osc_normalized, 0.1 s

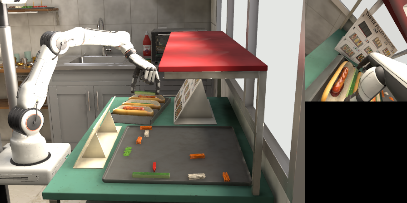R 533 421 90, -4 -18 -98, 97 -23 0, 78, tips 21 -2 177, 21 131 179, 9 64 90, -14 60 80, -31 60 72. Base. Camera 720 -1406 540, -8 96 -27, 100 8 -2

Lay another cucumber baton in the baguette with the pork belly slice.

[-0.002, 0.019, -0.001, 0.000, 0.000, 0.000, 0.08, 0.000, 0.000, 0.000, 0.000, 0.000, 0.000, 0.000, 0.000, 0.000, 0.000, 0.000, 0.000, 0.000, 0.000, 0.000, 0.000, 0.000, 0.000]
